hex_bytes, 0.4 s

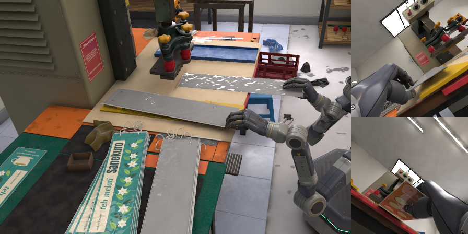R 415 818 1258, -96 0 29, -2 -100 -6, 0, tips 15 40 125, 21 55 125, 4 54 126, -12 53 122, -28 56 109. L 142 788 999, -79 51 35, 46 86 -20, 8, tips 15 -35 124, 21 -58 126, 4 -59 125, -12 -59 122, -28 -60 110. Base. Camera 1580, -5 59 80, 100 9 0

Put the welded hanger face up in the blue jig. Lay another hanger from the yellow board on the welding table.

7F38327FE7C07FA78AFFF8138A17C17F47CD7E67FF7F67ED7FF7DC8017FE7DB8017FD8247C18547FF7FBFFF8017F780280083E80380082E7FB8008578017FD848801800800800
